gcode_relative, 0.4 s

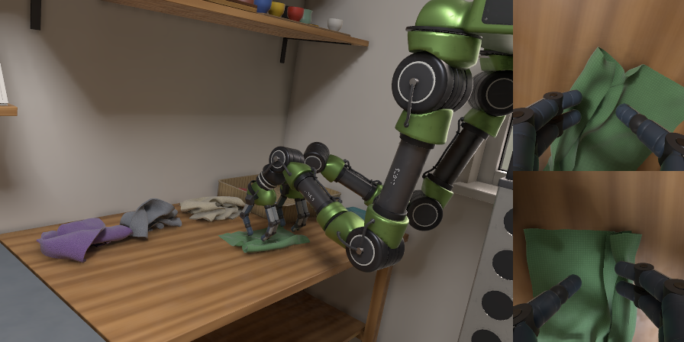R 507 28 49, -7 0 -100, -100 2 7, 35, tips 0 -27 145, 12 25 146, -12 25 147. L 508 176 48, -7 0 -100, 98 17 -7, 35, tips 0 27 145, 12 -25 147, -12 -25 147. Base. Camera -283 1156 533, 63 -74 -23, -74 -66 13

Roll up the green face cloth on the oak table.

T1 G91 G1 X-17.3 Y0.0 Z3.8 A0.1 B-7.4 C0.0 S39.7
T1 M100 (thumb) 0.0 -1.6 0.0
T1 M100 (index) 0.0 1.5 0.0
T1 M100 (middle) 0.0 1.6 0.0
T2 G91 G1 X-17.5 Y0.5 Z3.7 A0.3 B-7.9 C-0.7 S39.2
T2 M100 (thumb) 0.0 1.0 0.0
T2 M100 (index) 0.0 -1.6 0.0
T2 M100 (middle) 0.0 -1.6 0.0
